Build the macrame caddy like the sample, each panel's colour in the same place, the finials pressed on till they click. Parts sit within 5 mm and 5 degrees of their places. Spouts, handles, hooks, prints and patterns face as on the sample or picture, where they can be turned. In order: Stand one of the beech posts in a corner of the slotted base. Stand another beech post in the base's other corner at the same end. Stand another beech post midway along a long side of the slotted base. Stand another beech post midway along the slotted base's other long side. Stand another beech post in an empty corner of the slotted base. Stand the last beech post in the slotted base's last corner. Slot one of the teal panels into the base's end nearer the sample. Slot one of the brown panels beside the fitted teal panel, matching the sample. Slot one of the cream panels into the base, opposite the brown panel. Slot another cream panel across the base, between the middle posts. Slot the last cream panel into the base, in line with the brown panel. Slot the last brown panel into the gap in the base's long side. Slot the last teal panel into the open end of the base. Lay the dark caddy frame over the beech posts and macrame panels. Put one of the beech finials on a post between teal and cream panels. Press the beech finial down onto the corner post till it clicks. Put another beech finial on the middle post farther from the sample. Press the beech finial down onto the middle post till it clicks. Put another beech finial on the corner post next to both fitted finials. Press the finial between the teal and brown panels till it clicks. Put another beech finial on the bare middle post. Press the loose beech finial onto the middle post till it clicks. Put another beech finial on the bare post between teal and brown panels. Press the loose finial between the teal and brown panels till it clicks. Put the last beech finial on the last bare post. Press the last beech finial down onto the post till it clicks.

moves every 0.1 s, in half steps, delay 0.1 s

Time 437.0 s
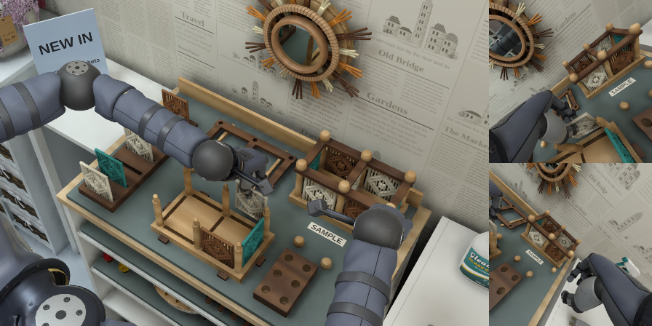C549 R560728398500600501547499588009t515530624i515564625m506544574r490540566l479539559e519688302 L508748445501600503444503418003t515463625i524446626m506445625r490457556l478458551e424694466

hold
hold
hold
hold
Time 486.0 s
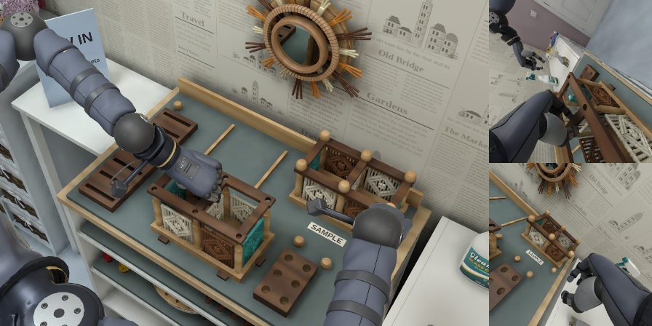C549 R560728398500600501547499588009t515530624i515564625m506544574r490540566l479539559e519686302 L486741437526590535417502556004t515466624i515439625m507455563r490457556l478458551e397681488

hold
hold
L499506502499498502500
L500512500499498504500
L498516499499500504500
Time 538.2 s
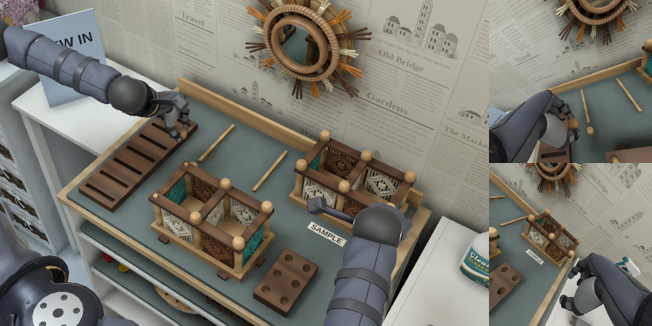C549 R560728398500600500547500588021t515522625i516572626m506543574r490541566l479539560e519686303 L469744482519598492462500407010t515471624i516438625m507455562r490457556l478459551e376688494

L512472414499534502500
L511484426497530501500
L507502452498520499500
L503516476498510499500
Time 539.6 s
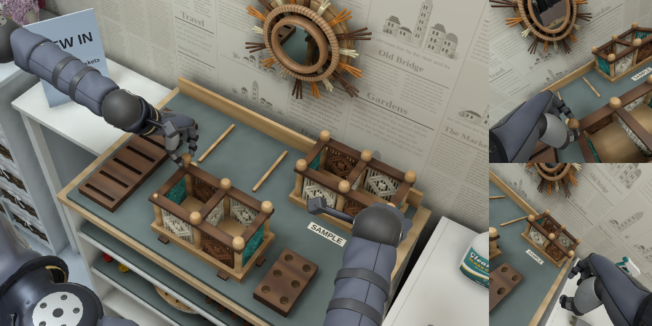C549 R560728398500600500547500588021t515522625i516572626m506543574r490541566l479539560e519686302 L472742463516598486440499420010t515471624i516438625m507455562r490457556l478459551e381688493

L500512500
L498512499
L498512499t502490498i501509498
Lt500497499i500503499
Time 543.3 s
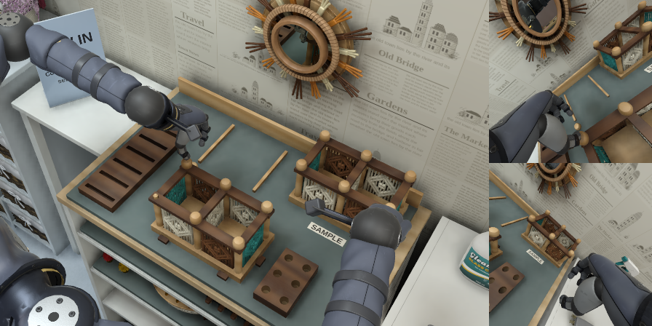C549 R559728397500600500547500588021t515522625i516572626m506543574r490541566l479539560e519685302 L477741468501600498439499421020t515478623i515428626m507457574r490459566l479461560e391684490

hold
Lt501503503
L498556508t501504503
hold
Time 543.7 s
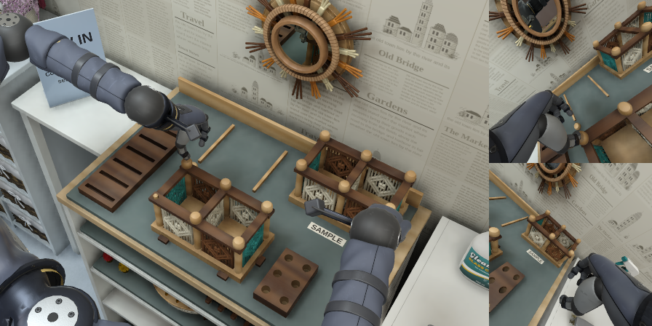C549 R559728397500600500547500588021t515522625i516572626m506543574r490541566l479539560e519685302 L477741468501600497439499421019t515477624i515428626m507457574r490459566l479461560e391684490

Lt502504502
hold
L496556505t502504502
L496542505e507508498
L497526503
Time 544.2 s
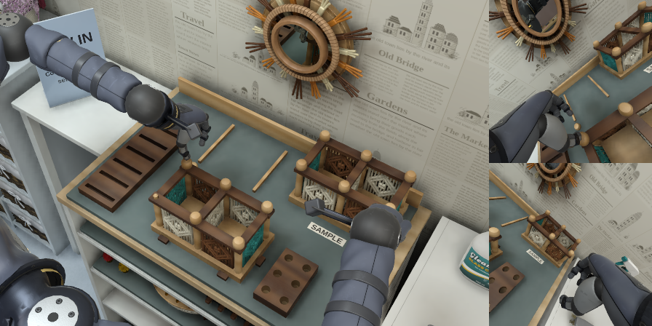C549 R559728397500600500547500588021t515522625i516572626m506543574r490541566l479539560e519685302 L477741469501600497439498421021t515478625i515428626m507457574r490459566l479461560e391684490

L499510502t501504501
L500494500
L500482500505502497500t500501499
L499472502505506497500t500499499
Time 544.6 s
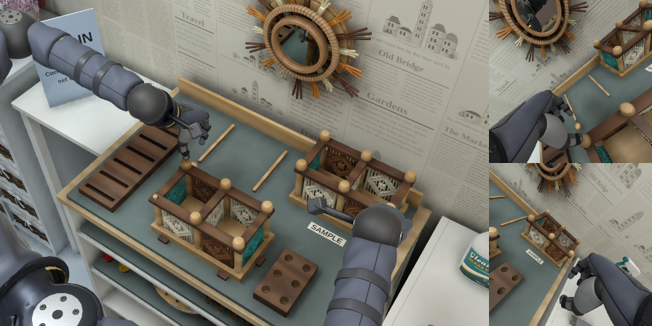C549 R560728398500600500547500588021t515522625i516572626m506543574r490541566l479539560e519686302 L477740469499600498440498420024t516481626i515428626m507457574r490459566l479461560e391682490

L497474510503516499500t499497499
L496482520501526498500t499497499
L494492525501532498500t499498499
L494498527500536500500e456496513
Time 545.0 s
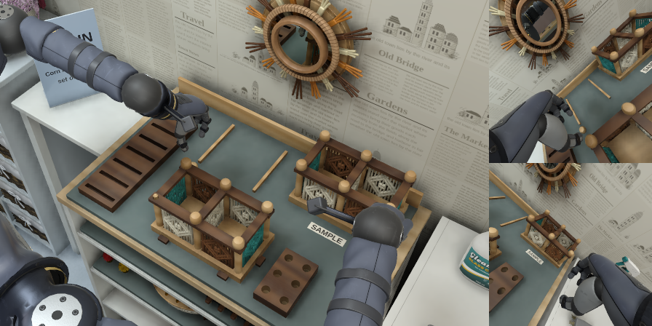C549 R560728398500600500547500588021t515522625i516572626m506543574r490541566l479539560e519685302 L476735471500600500431500428022t516480625i515428626m507457574r490459566l479461560e387680491

L494500525500538500500e454496513
L494500525500538500500
L494504525500538500500
L494510527500536500500
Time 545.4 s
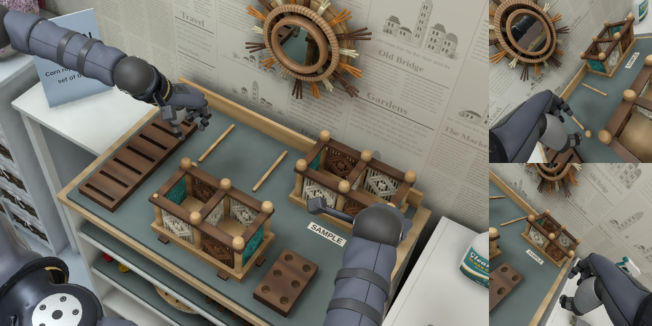C549 R560728398500600500547500588021t515522625i516572626m506543574r490541566l479539560e519686302 L475735476500600500414500449021t515479624i515428626m507457574r490459566l479461560e378680494

L494532527500536500500
L495560523500536500500
L496588520500528500500e491540501
L497602516500520500500e498542499
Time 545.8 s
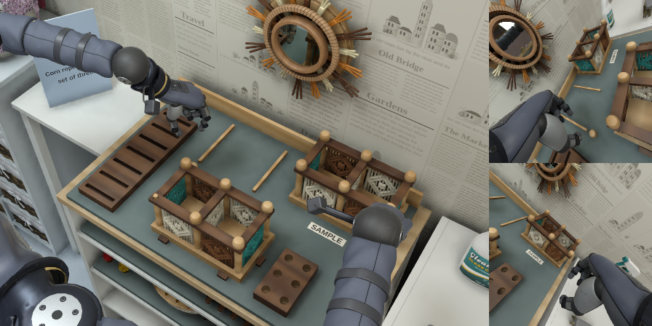C549 R560728398500600500547500588021t515522625i516572626m506543574r490541566l479539560e519686302 L474742482500600500403500474021t515479624i515428626m507457574r490459566l479461560e372684495

L499602510501514498500
L498592506501510498500
L497566503
L498542499
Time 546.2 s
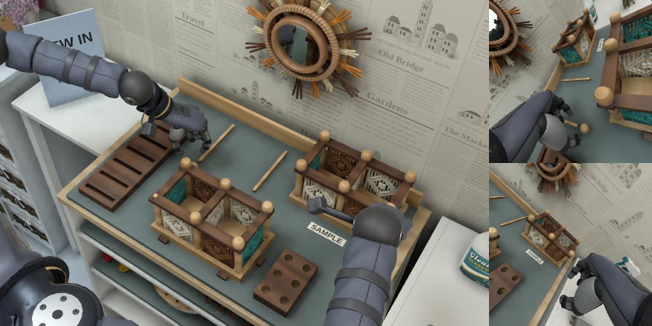C549 R560728398500600500547500588021t515522625i516572626m506543574r490541566l479539560e519686302 L474760484500600500401500485021t515479624i515428626m507457574r490459566l479461560e373694494

L500518500500500500500
hold
hold
hold
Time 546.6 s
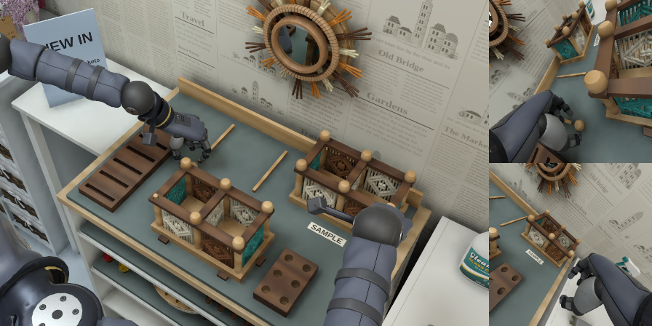C549 R560728398500600500547500588021t515522625i516572626m506543574r490541566l479539560e519686302 L473768485500600500401500486021t515479624i515428626m507457574r490459566l479461560e373696494

L500500500
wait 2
L501508498
L499516496
L499524497
L500526500t500496500i500505500
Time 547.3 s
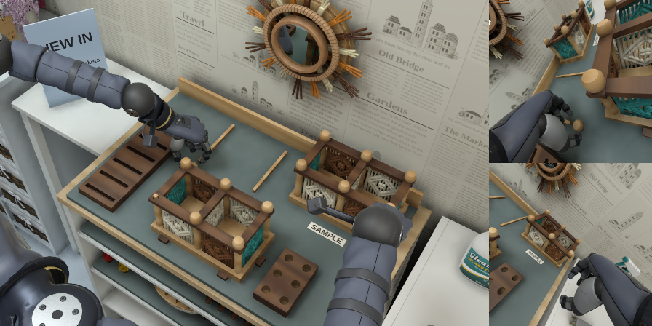C549 R560728398500600500547500588021t515522625i516572626m506543574r490541566l479539560e519686302 L473770484500600500401500486021t515479624i515428626m507457574r490459566l479461560e374697494

L499524502t500495500i500506500
L500514500i500506500
L500506500t500496500i500506500
Lt500496500i500506500
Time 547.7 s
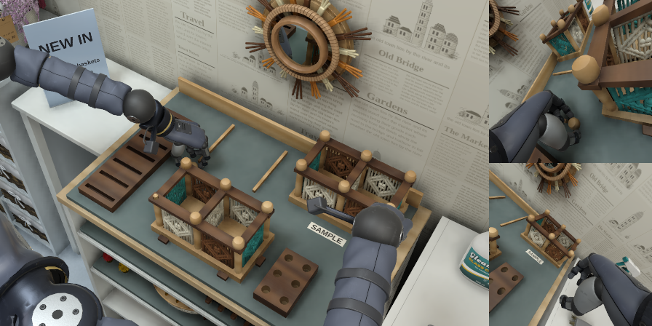C549 R560728398500600500547500588021t515522625i516572626m506543574r490541566l479539560e519686302 L473774484500600500401500486014t515474624i515433626m507457574r490459566l479461560e374700493

Lt499496500i500506500
Lt500499500i500503499
Lt501495499i501506498m500500499r500500499l500500499
L500498500t501490497i501510496m500500497r500500497l500500497
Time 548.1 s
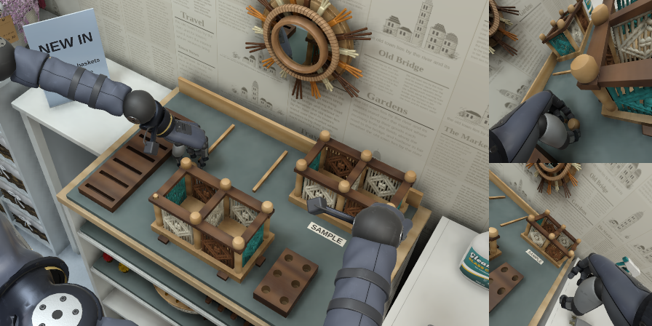C549 R560728398500600500547500588021t515522625i516572626m506543574r490541566l479539560e519686302 L473774484500600500401500486011t515473625i515437626m507457574r490459566l479461560e374700493

L500486500t501488496i502511496
L500470500m500500497r500500497l501500497e499478504
L499442497t501488497i502511497m500500497r500500497l501499497e494464506
L496416492m500500497r500500497e491452508
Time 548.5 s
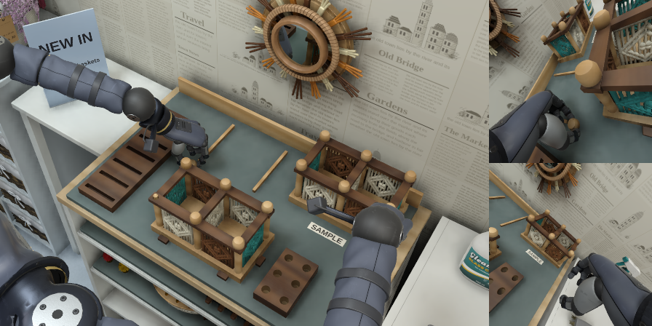C549 R560728398500600500547500588021t515522625i516572626m506543574r490541566l479539560e519685302 L473771484500600500401500486009t515472624i516439625m507457571r490460563l479461557e374698494

L494400486500498500500m500500497r500500497l500500498
L491394476500496500500m500500497r500500497l500500498
L483400459499492502500
L477412440499490502500m500500497r500499497l500499498
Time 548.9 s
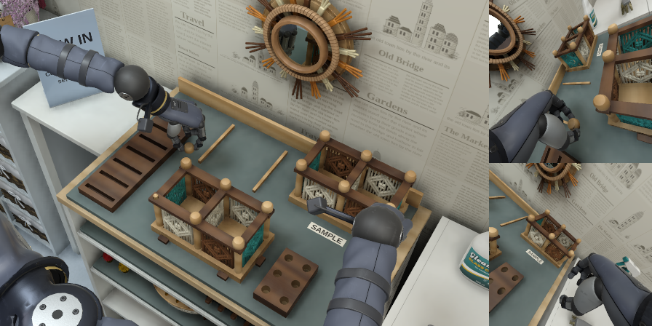C549 R560728398500600500547500588021t515522625i516572626m506543574r490541566l479539560e519686302 L472752481501600500401501484009t515472624i516439625m507457567r490460560l479461554e371688495

L468436421500486500500
L464458409500484500500e504474499
L460482399499482502500m500499498r499499499l500499499e522480496
L459496397499482502500
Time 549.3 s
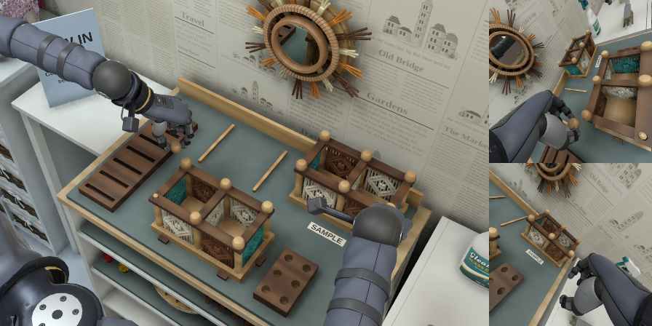C549 R560728398500600500547500588021t515522625i516572626m506543574r490541566l479539560e519685302 L466737465501600500403501475009t515472624i516439625m507457565r490459557l479460552e370681495

L462510400499484502500
L468514415498486499500t502488497r500499499l500499500
L478520443498490499500
L488522471499494502500
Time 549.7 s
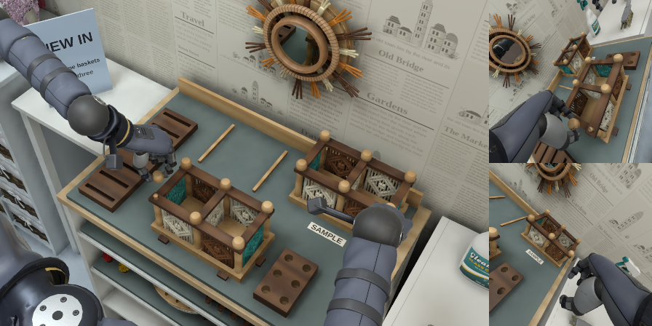C549 R560728398500600500547500588021t515522625i516572626m506543574r490541566l479539560e519686303 L459738445500600500407500463010t515472624i516439625m507455563r490458557l478459551e379682494

L495516490499498502500
hold
hold
hold
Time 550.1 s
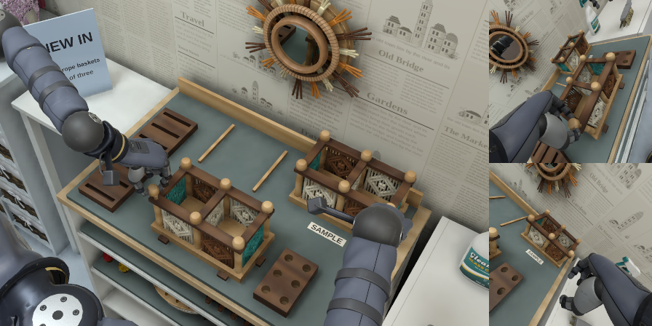C549 R560728398500600500547500588021t515522625i516572626m506543574r490541566l479539560e519686303 L457741441500600500408500461010t516472624i516439625m507455563r490457556l478458551e382684493

hold
L504502499501500503500
L506504500501500504500
L506508500501500504500
L502508501
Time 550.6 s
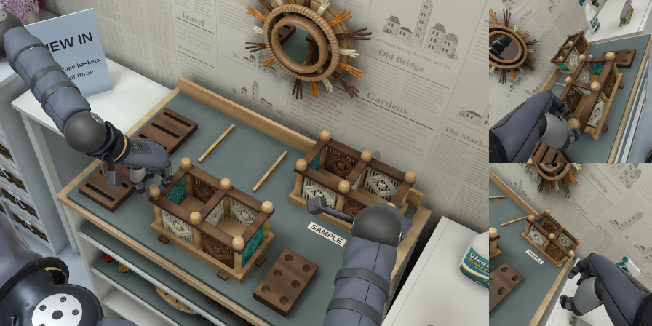C549 R560728398500600500547500588021t515522625i516572626m506543574r490541566l479539560e519686303 L458741441498600500408499461010t516472624i516439625m507455563r490457556l478458551e383684493

L500510500
L498512499
L500514500
L500512500t501491498i501508498
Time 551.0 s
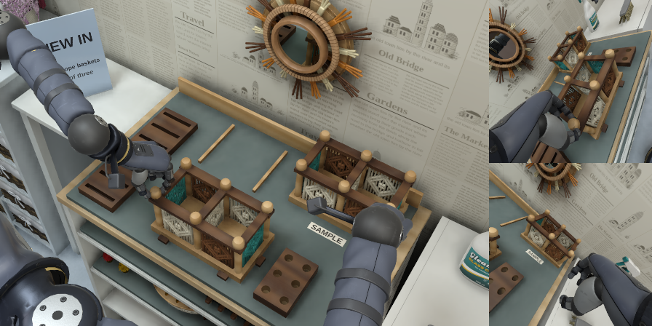C549 R560728398500600500547500588021t515522625i516572626m506543574r490541566l479539560e519686302 L458744441497600500408498461010t516472624i516439625m507455563r490457556l478458551e384685493

Lt500497499i500503499
Lt500501500i500499500
Lt500502500i500498500
Lt500503500i500497500
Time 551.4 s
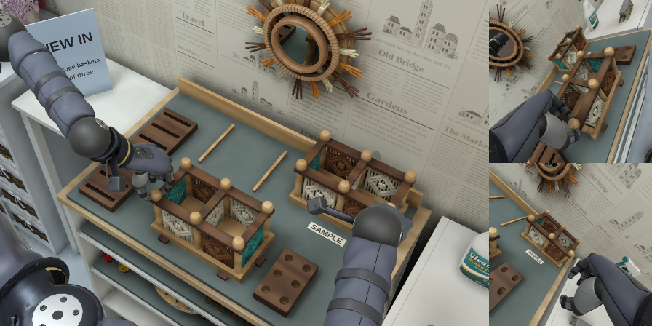C549 R560728398500600500547500588021t515522625i516572626m506543574r490541566l479539560e519686302 L458745441497600500408498461011t515473624i516438625m507455563r490457556l478458551e384686493

L500498500t500504500i500496500
Lt500506500i500492500m500501505r500501502l501502502
Lt500503500m500501506r500502506l500501503
Lt500502500m499499507r500500505l501502506
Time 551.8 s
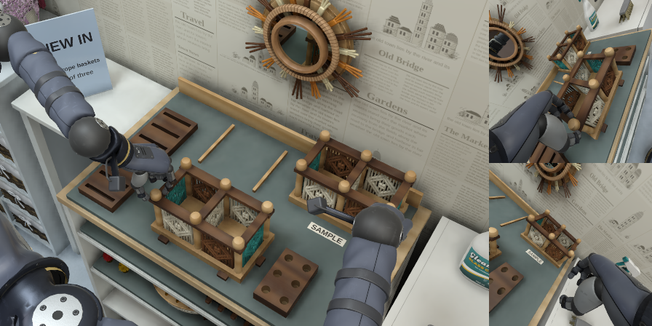C549 R560728398500600500547500588021t515522625i516572626m506543574r490541566l479539560e519686302 L458745441497600500408498461018t515477624i516433625m507456564r490458557l478458551e384686493

Lm499500506r500501503l500501503
Lm499500505r500500502l501502503
L500492500i499500500m500500502r500500502l500501503e502488501
L500482500i499500500m500500502r500500502
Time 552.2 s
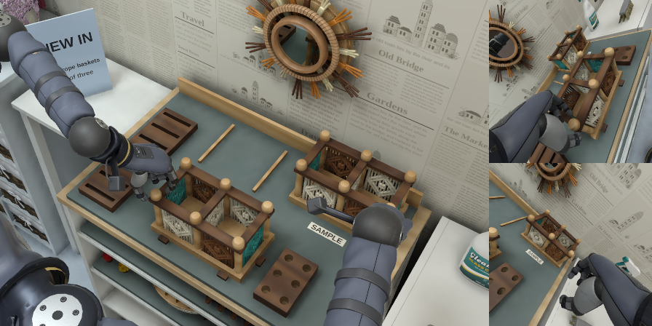C549 R560728398500600500547500588021t515522625i516572626m506543574r490541566l479539560e519686303 L458745441497600500408498461022t515479624i516428626m506456572r490459562l478461556e384686493

L502472501r500500502
L506470502r500500502
L520478509499500497500r500500502
L531490514499500496500l501500501
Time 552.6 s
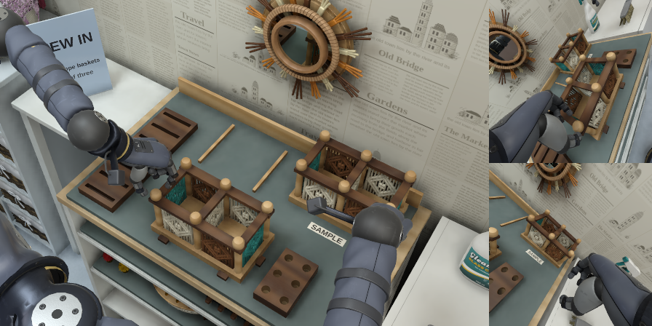C549 R560728398500600500547500588021t515522625i516572626m506543574r490541566l479539560e519685302 L459740441497600500408498461022t515479624i515428626m506457574r490459564l478461559e384682493

R500500500 L527502513r500501501
L517510507
L507516504501500498500
L501518503
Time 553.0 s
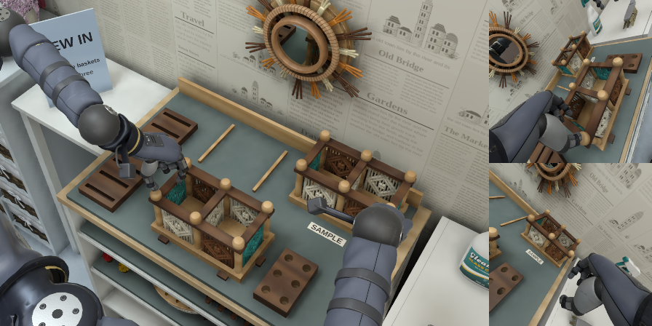C549 R560728398500600500547500588021t515522625i516572626m506543574r490541566l479539560e519685302 L464740444499600500408499461022t515479624i515428626m506457574r490460566l479461560e385683492

L497520503
L497524503
L497532503
L498538506t500501501e497516501
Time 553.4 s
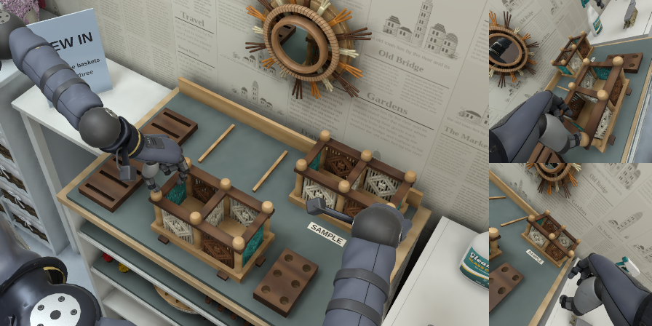C549 R559728397500600500547500588021t515522625i516572626m506543574r490541566l479539560e519685302 L464741444500600500408500461021t515478623i515428626m506457574r490460566l479461560e385684492

L498540506t500501502e500514500
L498542506
hold
Lt501502503
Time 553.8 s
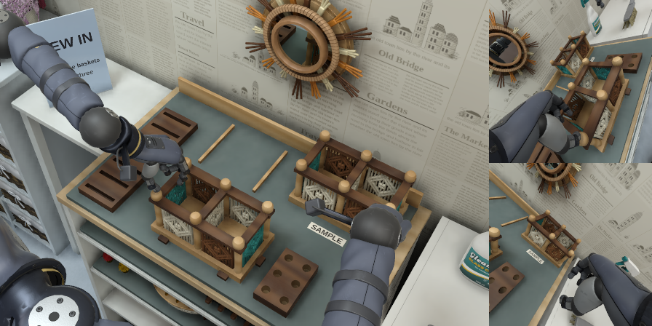C549 R559728397500600500547500588021t515522625i516572626m506543574r490541566l479539560e519685302 L464741444500600500408500461020t514477623i515428626m506457574r490460566l479461560e385683492

hold
Lt502503502
hold
hold
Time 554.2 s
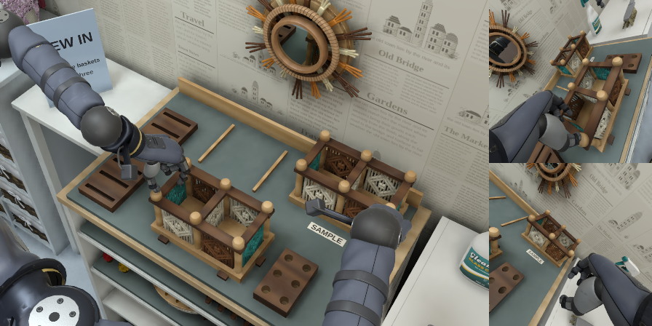C549 R559728397500600500547500588021t515522625i516572626m506543574r490541566l479539560e519686302 L465741444499600499408499461021t514478625i515428626m506457574r490460566l479461560e385683492

Rt500492500i499507500 L496532507t502502501
Rt500484500i499516500 L496518505
Rt500477500i499523500 L499504504
Rt500482500 L499492502
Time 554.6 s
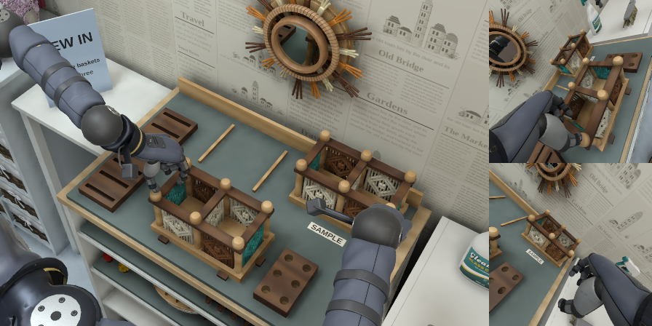C549 R560728398500600500547500588037t515512625i515583626m506543574r490541566l479539560e519686302 L464741444498600499408498461022t516479625i515428626m506457574r490460566l479461560e385683492

L497482501501500496500
L492474506t499502499i500498500
L482466524501498498500t499509499i500489500
L472460543501494498500t499517499i500481500
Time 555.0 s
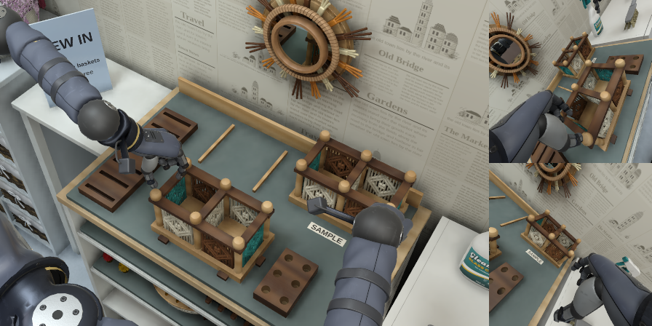C549 R560728398500600500547500588058t515497625i514596626m506544574r490541566l479539560e519686302 L463737445500600500408500461025t516481625i515427626m506457574r490460566l479461560e384682493

L458460560500492500500t499520500i500479500e427474513
L450464572500492500500e410476512
L446464577500492500500t500508499
L446466577500490500500
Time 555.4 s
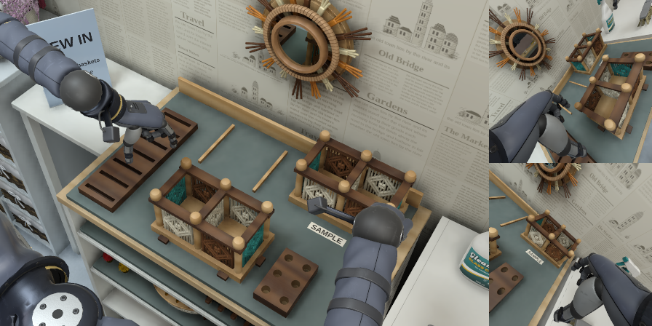C549 R560728398500600500547500588058t515497625i514596626m506544574r490541566l479539560e519685302 L454729458500600500410500456056t515502625i515404626m506456574r490460566l479461560e369677495

L447468576500490500500
L449470576500492500500
L452476571500492500500
L458490560501492503500
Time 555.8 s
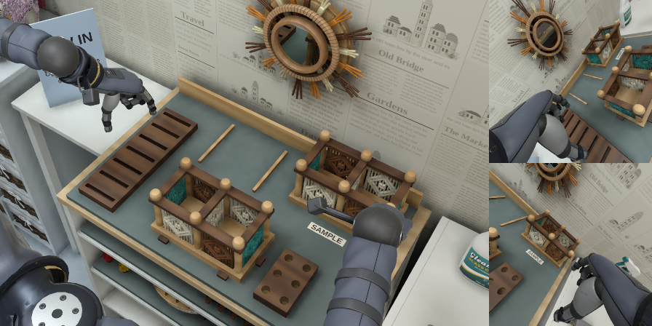C549 R560728398500600500547500588058t515497625i514596626m506544574r490541566l479539560e519685302 L443722474501600500413500450058t515503624i515404626m506456574r490460566l479461560e348676494

L473504538
L488516517
L496514505500500500500
hold
